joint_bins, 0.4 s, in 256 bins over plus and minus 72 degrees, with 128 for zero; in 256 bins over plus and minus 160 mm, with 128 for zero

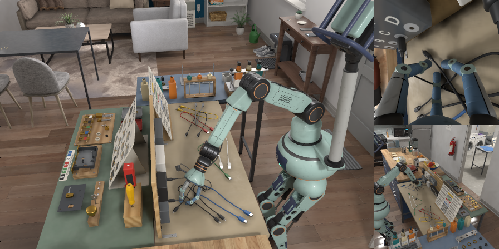R joints -16 47 95 123 20 35, 629 270 883, 54 48 -69, -52 -46 -72, 22, tips 0 -20 147, 16 9 146, -17 10 146. Torso joints 293. Base. Camera 706 1237 1965, -9 -82 -57, -99 12 -2

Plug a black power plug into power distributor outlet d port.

128 130 126 126 128 129 43 128 128 128 128 128 128 128 128 128 128 128 128 128
